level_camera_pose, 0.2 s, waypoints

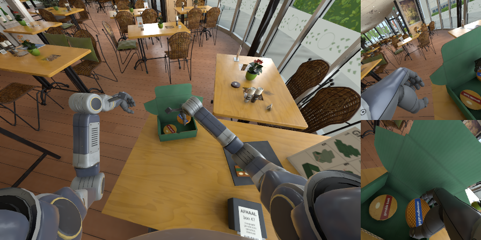R 17 572 470, 0 100 0, -16 0 99, 79, tips 14 2 125, 21 96 127, 4 95 125, -12 92 122, -28 93 108. L -247 448 432, 26 95 17, 12 15 -98, 28, tips 15 -25 124, 21 -68 125, 4 -69 125, -13 -69 121, -28 -71 109. Base. Head -3 52. Camera 696, 0 78 62, 100 0 0
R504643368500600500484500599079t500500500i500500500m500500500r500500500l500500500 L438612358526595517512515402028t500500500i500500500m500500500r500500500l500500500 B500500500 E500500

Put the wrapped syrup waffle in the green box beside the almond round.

R504657368500600500486500599065t501512501i500498500m500490500 L438612358526595518511515402028t500499500
